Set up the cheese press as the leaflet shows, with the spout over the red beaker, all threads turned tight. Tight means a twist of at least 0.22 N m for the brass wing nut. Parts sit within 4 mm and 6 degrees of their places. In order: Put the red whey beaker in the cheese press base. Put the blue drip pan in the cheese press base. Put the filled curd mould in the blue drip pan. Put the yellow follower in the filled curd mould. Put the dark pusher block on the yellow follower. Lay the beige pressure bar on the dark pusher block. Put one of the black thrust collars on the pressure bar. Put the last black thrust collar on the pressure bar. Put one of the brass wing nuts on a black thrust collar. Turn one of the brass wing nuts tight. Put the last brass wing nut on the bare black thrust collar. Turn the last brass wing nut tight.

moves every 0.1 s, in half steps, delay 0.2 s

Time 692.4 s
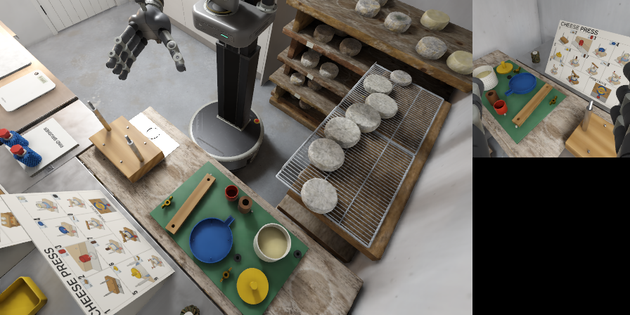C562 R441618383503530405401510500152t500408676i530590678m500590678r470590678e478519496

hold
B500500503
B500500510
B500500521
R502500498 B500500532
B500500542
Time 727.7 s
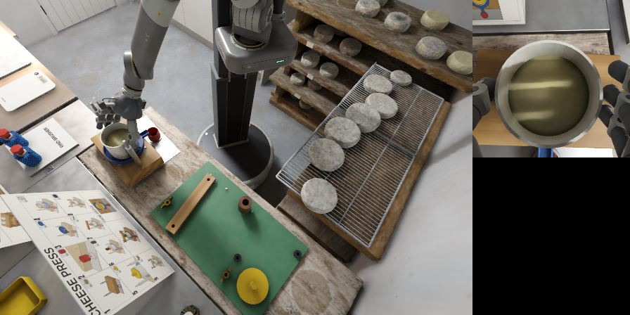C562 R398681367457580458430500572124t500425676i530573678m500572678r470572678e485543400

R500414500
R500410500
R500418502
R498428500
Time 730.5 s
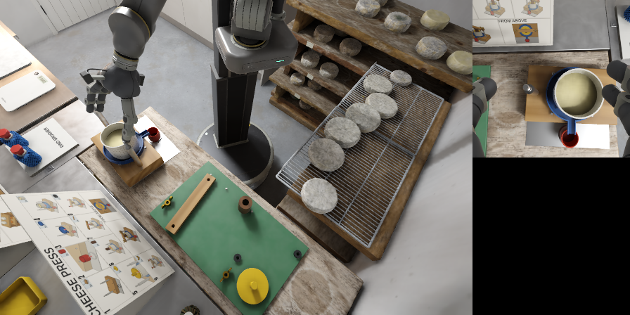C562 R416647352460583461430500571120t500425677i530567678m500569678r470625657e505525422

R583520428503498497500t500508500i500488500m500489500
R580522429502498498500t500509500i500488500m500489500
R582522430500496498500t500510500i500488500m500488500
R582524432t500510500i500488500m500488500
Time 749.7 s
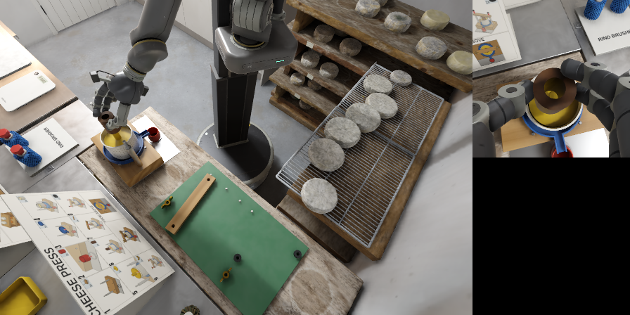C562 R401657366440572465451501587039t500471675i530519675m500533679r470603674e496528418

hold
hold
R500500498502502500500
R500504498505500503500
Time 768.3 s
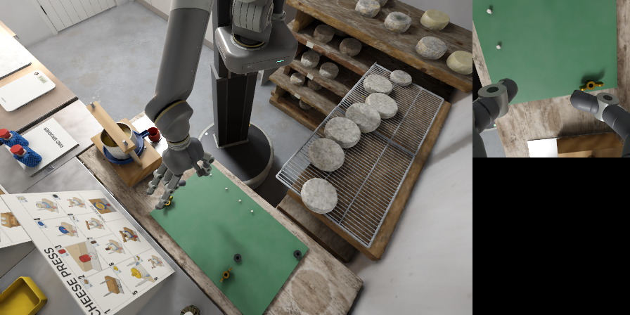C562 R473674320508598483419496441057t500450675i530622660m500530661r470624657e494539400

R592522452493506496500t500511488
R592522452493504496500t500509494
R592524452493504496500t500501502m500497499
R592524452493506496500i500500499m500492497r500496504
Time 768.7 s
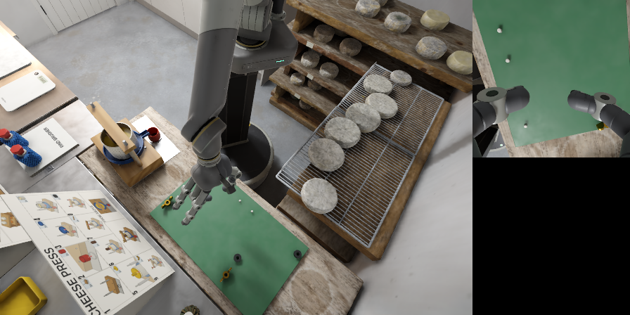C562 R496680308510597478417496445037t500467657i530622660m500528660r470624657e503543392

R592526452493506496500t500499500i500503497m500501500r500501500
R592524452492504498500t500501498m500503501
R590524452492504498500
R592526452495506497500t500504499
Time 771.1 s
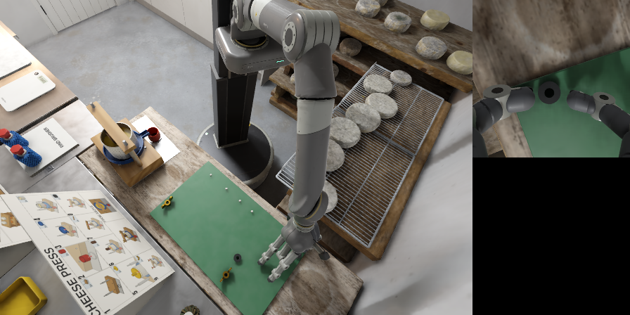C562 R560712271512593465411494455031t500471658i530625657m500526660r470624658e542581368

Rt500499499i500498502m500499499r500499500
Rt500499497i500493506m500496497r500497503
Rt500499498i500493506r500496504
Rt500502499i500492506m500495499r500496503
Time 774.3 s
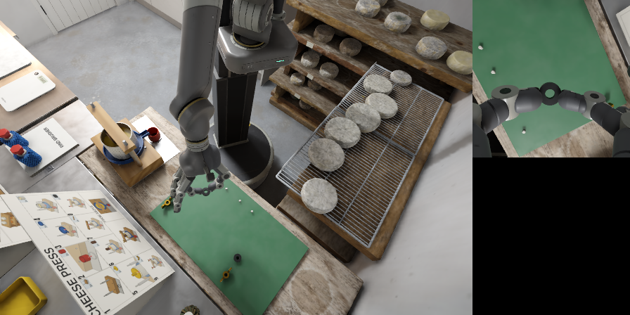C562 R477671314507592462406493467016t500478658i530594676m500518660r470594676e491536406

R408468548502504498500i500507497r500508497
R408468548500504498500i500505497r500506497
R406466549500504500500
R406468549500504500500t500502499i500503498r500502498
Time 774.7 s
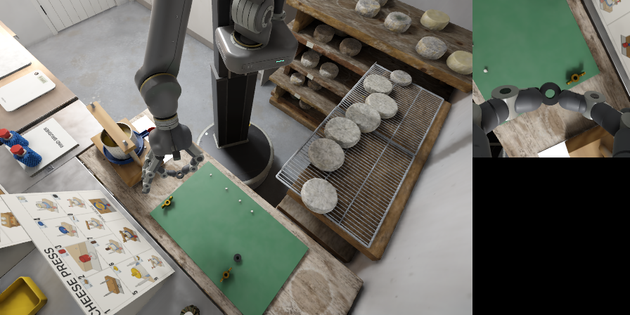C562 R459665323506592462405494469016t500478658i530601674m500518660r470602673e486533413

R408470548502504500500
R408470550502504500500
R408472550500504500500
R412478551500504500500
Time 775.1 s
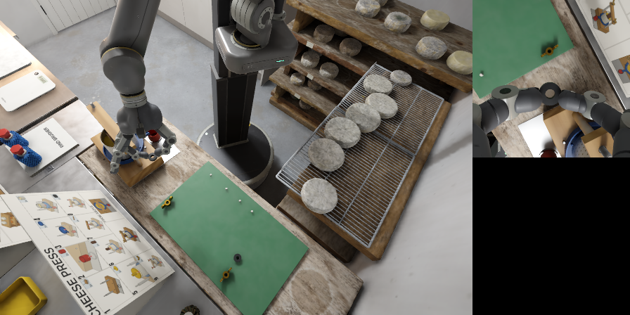C562 R439658334505593462404494472016t500478658i530604672m500518660r470604671e481532421

R416484548
R437498536500502500500
R461510522
R481510510
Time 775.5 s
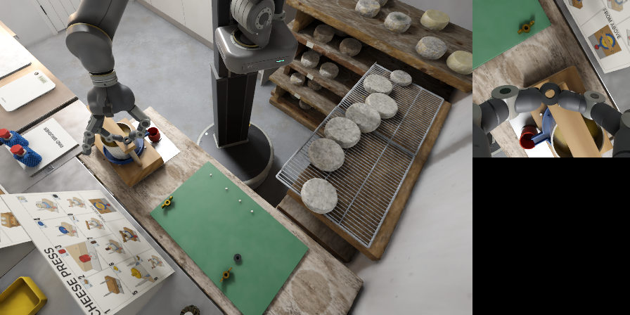C562 R418654346505592462403494475016t500478658i530604671m500518660r470604671e475533426

R495504503
hold
hold
hold
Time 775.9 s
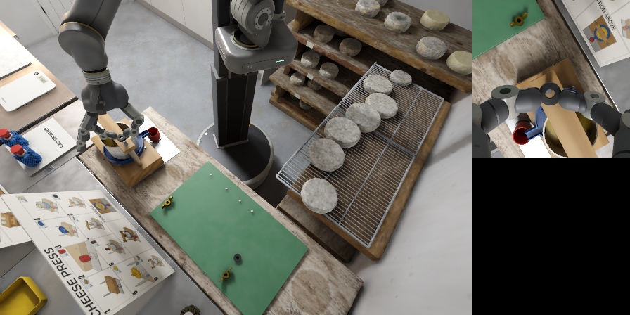C562 R416655347505592462403494475016t500478658i530604671m500518660r470604671e473534426

R500504498
R502506498
R502508498
R502510500
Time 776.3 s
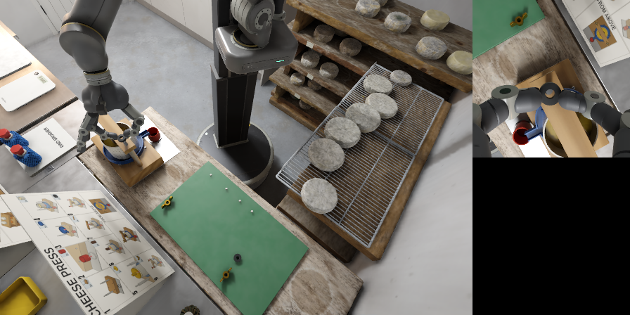C562 R416656347504592462403494475016t500478658i530604671m500518660r470604671e473534426

R500512500
R500512500
R500510500
R500510500e489504504
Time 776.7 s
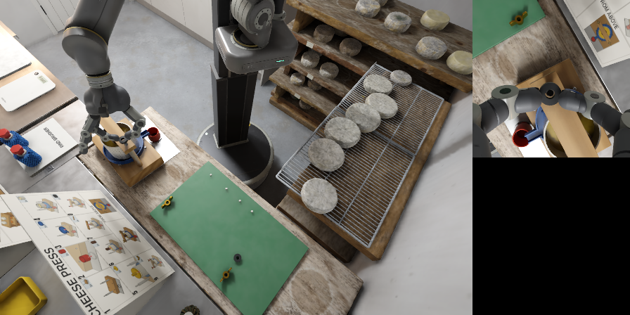C562 R416658347504592462403494475016t500478658i530604671m500518660r470604671e472534426

R500510500
R500512500
R500512500
R500510500
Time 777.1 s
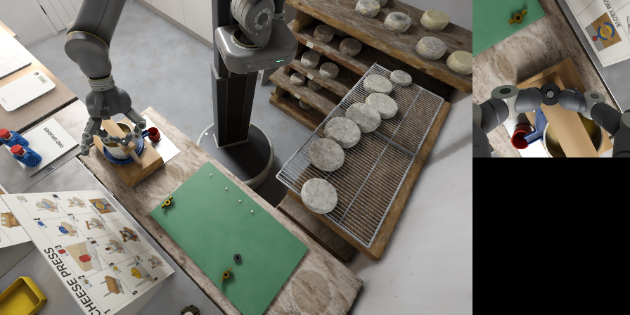C562 R416660347504592462403494475016t500478658i530604671m500518660r470604671e470535426

R500510500
R502510500m500497498
R502508500t500501500m500499500
Rt500499500m500501500
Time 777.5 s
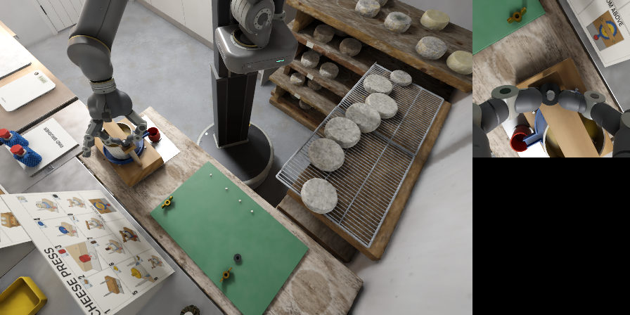C562 R416663347504592462403494475016t500478658i530604671m500518660r470604671e469536425

Rt500497500m500503500
Rt500496500m500504500
Rt500494500i500507496m500507500r500507496
R500500500t500496500i500513492r500512493
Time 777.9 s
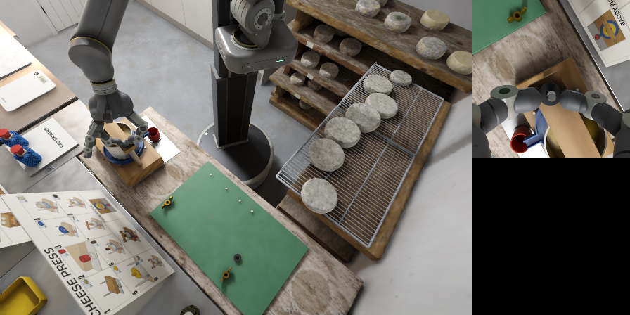C562 R416664347504592462403494475021t500476658i530604671m500520660r470604671e469536425

Ri500514490r500513492
Ri500512491r500512491
R500496500i500508493r500508493
R502482502i500505496r500506495
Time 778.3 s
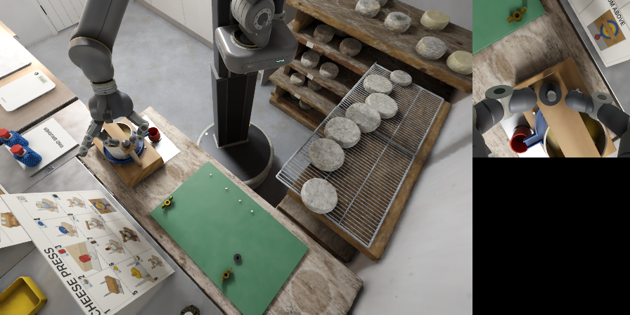C562 R416664347504592462403494475030t500472658i530619662m500525660r470618662e469536425

R506468499t500498500m500502500
R521470486i500504496
R538484465500502500500i500502498
R559502445500504500500
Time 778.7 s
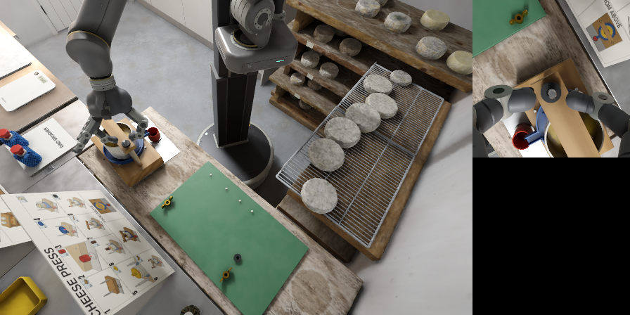C562 R418658346504592462403494475032t500471658i530624658m500527660r470625657e472534426

R573514434500506500500i500503497
R580522431500508500500
R580528431500508500500
R582532433500508500500
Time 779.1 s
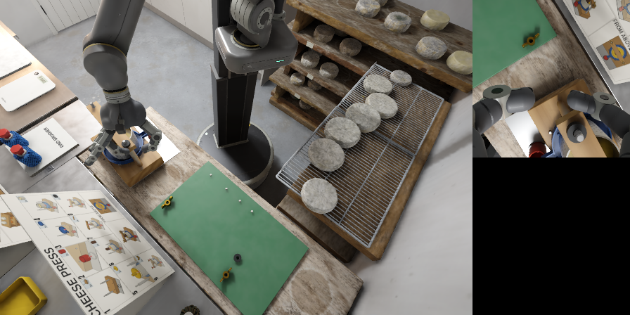C562 R431660334503592462402494479034t500470658i530622659m500527660r470625657e476534421

R583536436500508500500
R583536438500508502500
R581536435500508502500
R581536435500508500500
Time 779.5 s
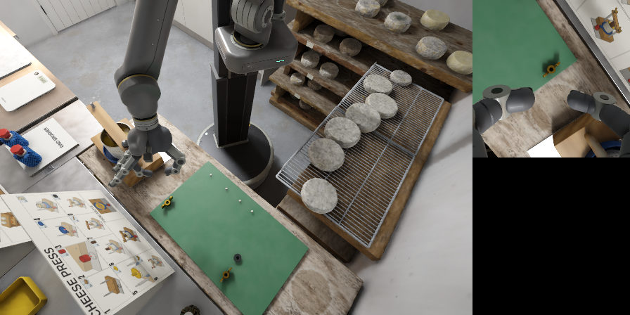C562 R449668320501593462401495485034t500470658i530623659m500527660r470624657e483536411

R581538435500510500500
R581538435498510502500
R581538435498508502500
R579538435500508500500
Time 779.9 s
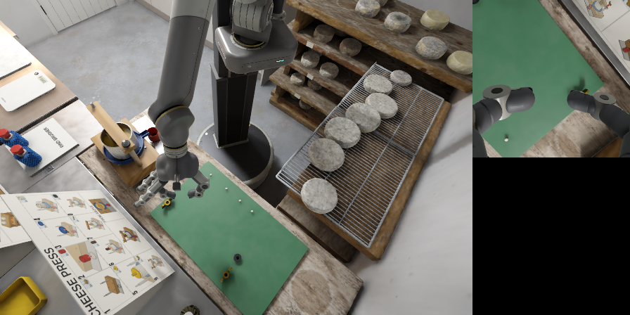C562 R469677303498593462400494493034t500470658i530623659m500527660r470624657e496543394

R579540437500508500500
R581540437500508502500
R581540437500508502500
R581542437498508500500
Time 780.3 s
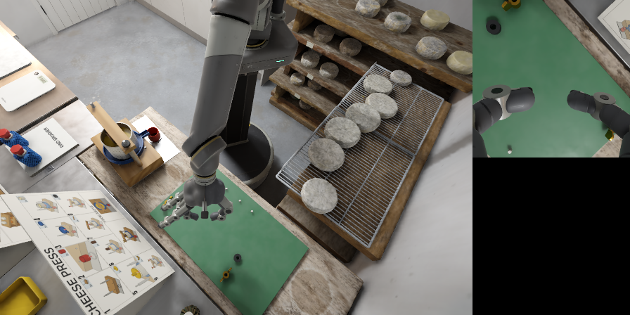C562 R486686289495593463400494499034t500470658i530623659m500527660r470624657e511552382

R577544437498508500500
R568546441500506502500
R560548447500504502500
R540546464
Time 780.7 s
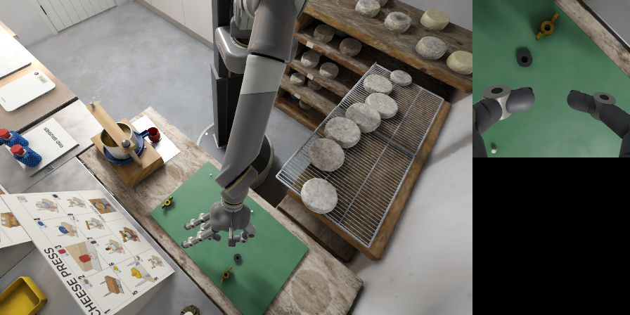C562 R501694277493593463400494504034t500470658i530623659m500527660r470624657e522562375

R519536479
R504518493
hold
hold
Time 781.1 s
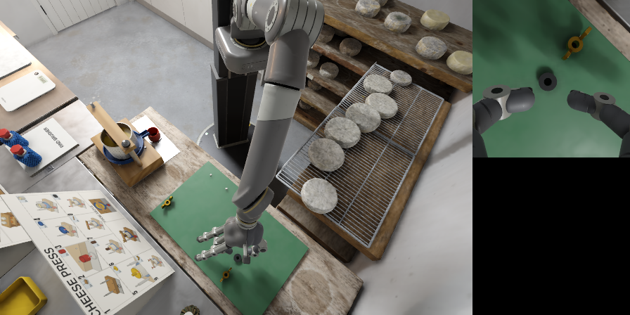C562 R509703270492593464400494505034t500470658i530623659m500527660r470624657e531574369

R498500500
hold
R498512498
R499530494
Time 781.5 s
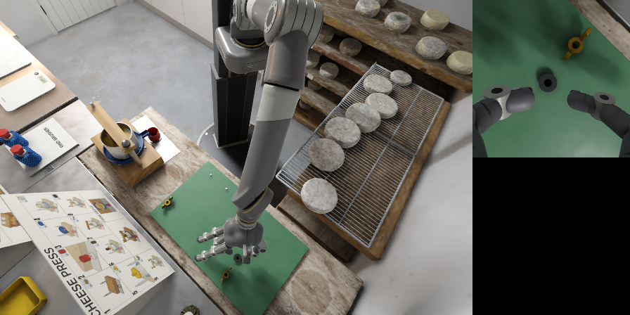C562 R509704270492593463400494505034t500470658i530623659m500527660r470624657e531575368

R500542490
R500540490t500501500i500502498m500499500
R501526494498502500500t500510500m500491500
R500512498t500512500m500488500
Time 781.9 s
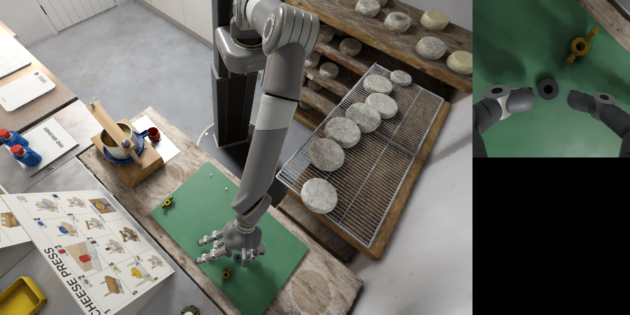C562 R509710268492593463400494505034t500470658i530622659m500527660r470624657e530579366

Rt500511500m500489500
Rt500499499m500498498
Rt500499498i500500499m500497497r500497502
Ri500498502r500495504
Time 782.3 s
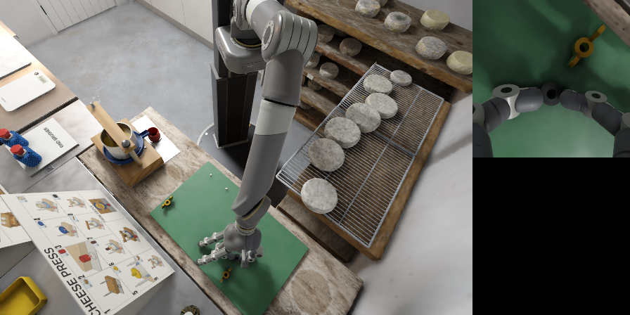C562 R509712268492592462400494506017t500479659i530621660m500519661r470624657e530582365

Rt500502499i500497502m500496499r500494505
Ri500498502r500492506
Ri500498502
Rt500504499i500499500m500496499r500492506
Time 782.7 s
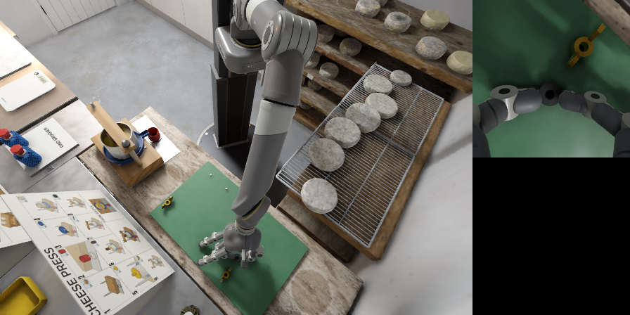C562 R509713268492592463400494506017t500478657i530615665m500518659r470620661e530582365

R502502500i500498501m500495498r500492506
Rt500505498i500499501m500493497
Ri500501499m500492497r500492506
Rt500506498i500501499m500491496
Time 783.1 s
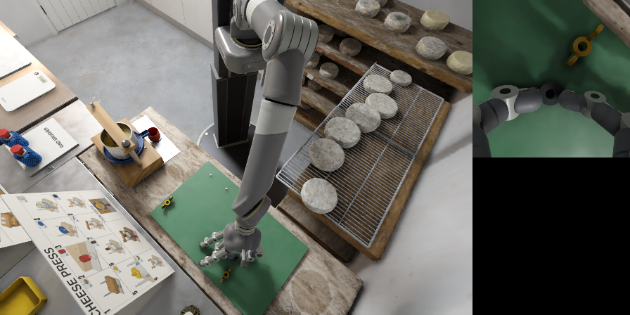C562 R508712268491592463400493506016t500478657i530610669m500518660r470618663e530582365

R502490500i500499500
R498470502
R481452514r500492505e474454515
R455442531t500504498i500504497m500494497r500492505
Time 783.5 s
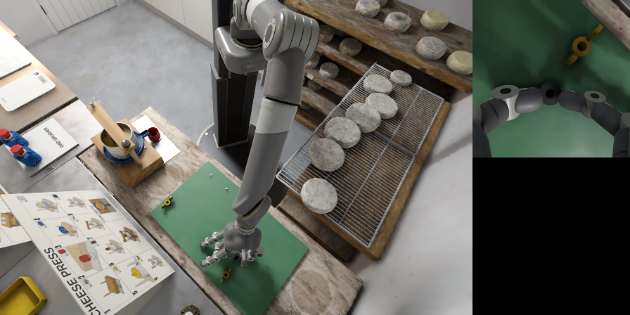C562 R509711268491592463400493506016t500478658i530605672m500518660r470613666e531582365

R436440544500502498500t500503498i500506496m500495498r500492505
R428446550i500508495r500494503
R426450552502504500500
R421452553502504500500t500504498i500505497m500494497r500497502
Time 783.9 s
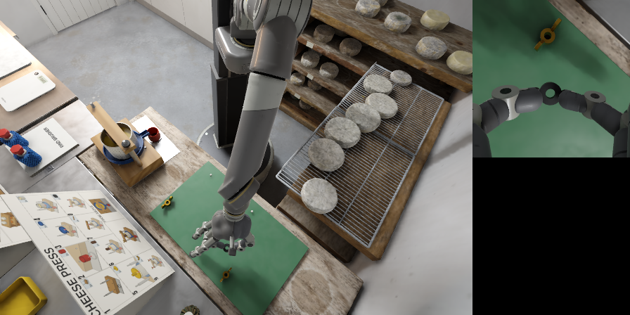C562 R498698275492592462400494507016t500478658i530603673m500518660r470604672e524569370

R423452553t500503498r500496502
R421452553500504500500t500504498
R423454553i500499500m500493497
R423454553502504498500m500494497r500497501
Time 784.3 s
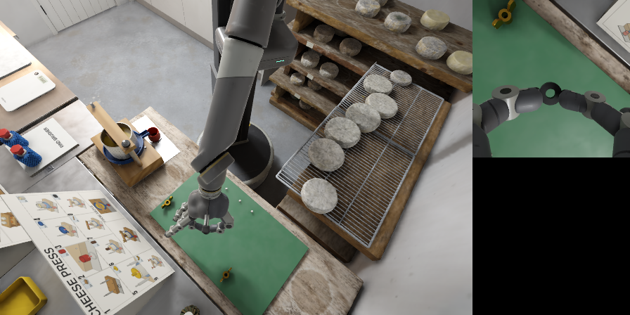C562 R479686288490592462401494510016t500479658i530609670m500518660r470598675e511554381

R423454555502504498500t500503498i500499501r500499500
R422456557502504500500i500497502m500495498r500503499
R423456555500504500500t500502499i500498501m500496498r500506497
R425456556500504500500i500502498r500506497
